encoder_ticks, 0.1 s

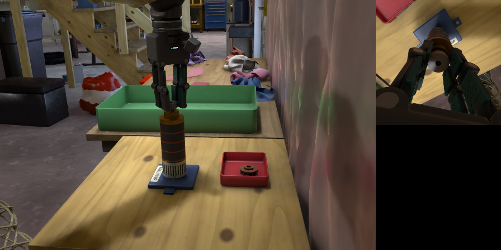R joints 135 39 54 99 -57 -82 -73, 735 -196 197, -1 0 -100, -87 -50 1, 28. Torso joints 405. Base. Camera 773 -1020 418, 0 95 -33, 100 -1 -4
3580,2488,2667,3172,1396,1113,1216,28,405,0,0,2048

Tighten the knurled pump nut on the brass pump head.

3610,2468,2620,3173,1422,1138,1495,1,405,0,0,2048
